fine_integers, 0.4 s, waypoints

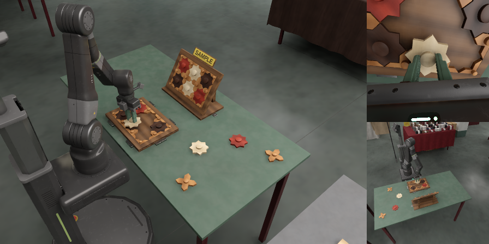R 326 97 54, 0 -10 -99, 26 -96 10, 27. Base. Camera -176 -945 1061, 46 58 -67, 79 -62 0
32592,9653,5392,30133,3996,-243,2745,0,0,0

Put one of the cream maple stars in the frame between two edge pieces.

32719,9578,5284,30106,4000,-234,0,-5,-3,0
